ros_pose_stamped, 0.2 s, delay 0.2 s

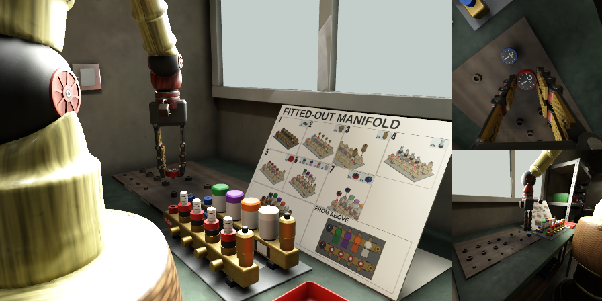R 303 498 953, 0 1 -100, -95 31 0, 35. Base. Camera 104 -442 1215, 34 91 -22, 93 -36 -3
pose: {position: {x: 0.3026, y: 0.4984, z: 0.9533}, orientation: {x: -0.589, y: 0.808, z: 0.002, w: 0.004}}
gripper: {position: 0.0354}
base: {forward: 0.0000, left: 0.0000, turn_left: 0.000}

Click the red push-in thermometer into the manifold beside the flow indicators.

pose: {position: {x: 0.2772, y: 0.3883, z: 0.9966}, orientation: {x: -0.583, y: 0.812, z: 0.000, w: 0.000}}
gripper: {position: 0.0256}
base: {forward: 0.0000, left: -0.0001, turn_left: 0.000}
